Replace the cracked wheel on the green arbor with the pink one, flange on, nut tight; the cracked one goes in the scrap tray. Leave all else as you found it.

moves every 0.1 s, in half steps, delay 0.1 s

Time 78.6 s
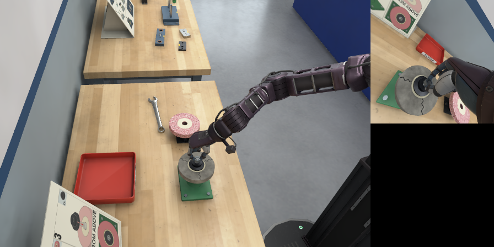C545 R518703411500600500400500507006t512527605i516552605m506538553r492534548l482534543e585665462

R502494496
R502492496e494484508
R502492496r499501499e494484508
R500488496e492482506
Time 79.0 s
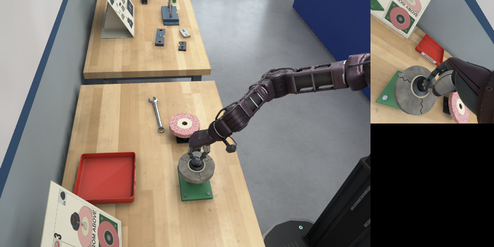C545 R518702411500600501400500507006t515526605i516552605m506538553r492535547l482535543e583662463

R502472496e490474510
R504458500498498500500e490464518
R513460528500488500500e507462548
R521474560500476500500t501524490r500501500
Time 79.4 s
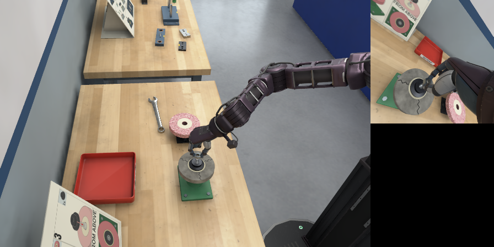C545 R518695412500600500400500504006t518527605i516552605m506538553r491536547l482535543e582655467

R530506581500468500500
R532536587498466500500
R532564579500468500500
R527578569500470500500
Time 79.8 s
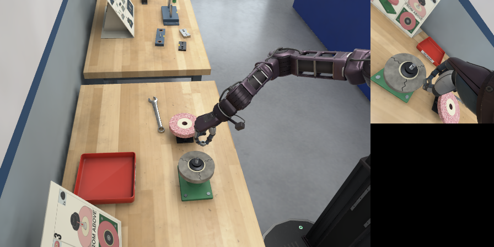C545 R524701429500600500402500482006t517527605i516552605m506538553r491536547l482535543e592651484

R523588558500474500500
R519592552500478500500
R515586542500484500500
R513578532500488500500t500524490
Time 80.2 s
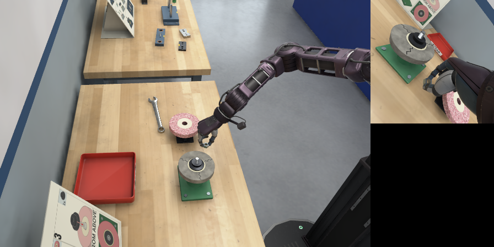C545 R528719440500600500406500466006t517527605i516552605m506538553r491536547l482535543e598652488

R508564516
R504552504500498500500
R502542498
R500532498
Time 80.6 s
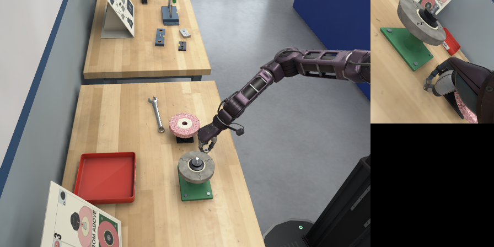C545 R528731443500600500407500463006t515527605i516552605m506538553r491536547l482535543e599657486

R502526498
R502518498t502518494i501482493
R502510498t501506498i500494498
Rt500499500i499501500
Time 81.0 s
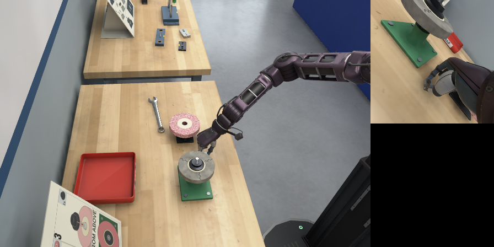C545 R528735443500600500407500463006t515526605i517553605m506538553r491536547l482535543e599659485

Rt500497500i499503500
Rt500495500i500505500
Rt499491500i499508500m500499504r500498502l500499503
Rt499494500i498505500m500499506r500499503
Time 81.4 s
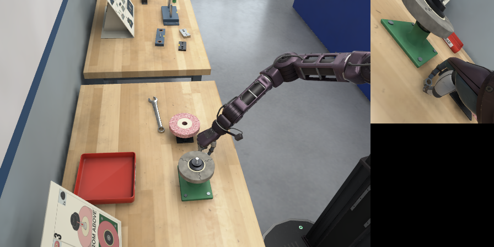C545 R528735442500600500407500463015t514521605i516559605m506537554r491536548l482535543e599659485

Rt499497500i498502500m500499506r500498506l501499505
Rt499500500i498499500m500500505l500500503
Rr500500503l500500502
Ri499500500r500500502l500500501
